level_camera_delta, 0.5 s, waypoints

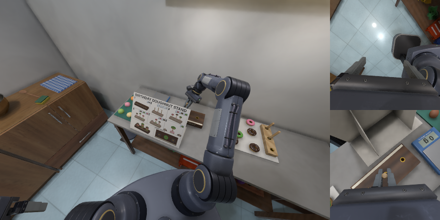R 156 598 555, -43 87 -25, -51 -1 86, 12. L -431 446 -19, 0 100 0, 96 0 26, 110. Base. Camera 1531, 0 75 66, 100 0 0

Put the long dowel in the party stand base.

R501527499499500499489 L500500501500500500500 B500500500
